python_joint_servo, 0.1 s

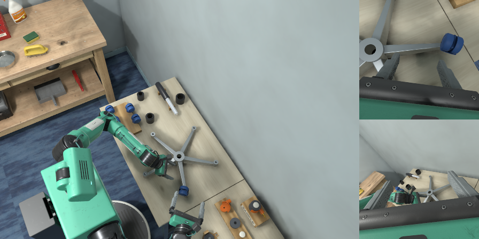R joints 12 72 24 143 -83 50 30, 429 -246 531, 66 71 -22, 64 -70 -32, 110. L joints 42 34 -69 122 27 -72 -138, 511 28 113, 50 -37 -78, -60 -80 -1, 75. Torso joints 712. Base. Camera 182 -493 1781, 28 41 -87, 86 -51 4
right.servo_j([0.216, 1.258, 0.417, 2.495, -1.457, 0.866, 0.523])
right.gripper.move(0.110)
left.servo_j([0.737, 0.589, -1.213, 2.127, 0.467, -1.259, -2.415])
left.gripper.move(0.075)
torso.move(0.712)
base.move(0.000, 0.000, 0.000)

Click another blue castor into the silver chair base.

left.servo_j([0.700, 0.719, -1.183, 2.191, 0.449, -1.215, -2.374])
